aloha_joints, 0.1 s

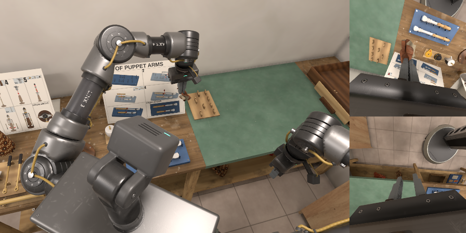R joints 137 47 -124 127 -74 26 107, 420 -330 312, 0 0 -100, -84 54 0, 28. L joints 122 1 -130 70 -64 44 21, 617 108 313, 0 0 -100, -69 72 0, 2. Torso joints 739. Base. Camera -42 -122 1047, 56 22 -80, 41 -91 5
[2.136, 0.018, -2.274, 1.216, -1.116, 0.760, 0.362, 0.01, 2.392, 0.821, -2.169, 2.210, -1.286, 0.449, 1.859, 0.25, 0.739, 0.000, 0.000, 0.000]

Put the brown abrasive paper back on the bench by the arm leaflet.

[2.098, 0.033, -2.272, 1.232, -1.096, 0.703, 0.375, 0.00, 2.391, 0.819, -2.169, 2.208, -1.286, 0.449, 1.858, 0.25, 0.739, 0.000, 0.000, 0.000]
